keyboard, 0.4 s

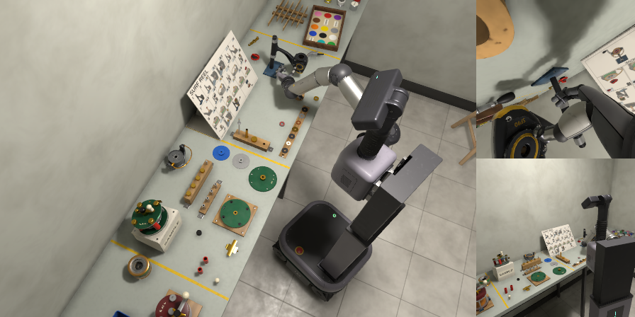R 249 1422 1329, 44 0 90, -81 43 40, 54, tips 16 5 105, 20 72 105, 6 72 105, -8 34 55. Base. Camera 1515, 0 87 50, 100 0 0

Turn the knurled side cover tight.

> d37 r8 s18 x6 thumb -2 2 0
